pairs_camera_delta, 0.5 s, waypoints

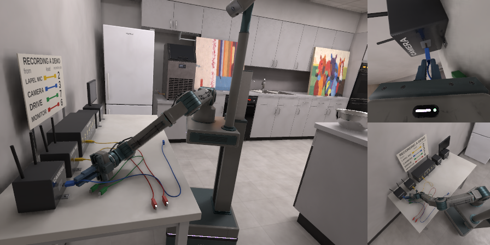R -362 202 649, -47 34 -81, 10 94 34, 10. Base. Camera 470, 8 -95 -29

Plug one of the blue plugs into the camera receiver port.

position x=-9 y=+2 z=-3 grip=-10 | base forward=+0 left=+0 turn_left=+0.0
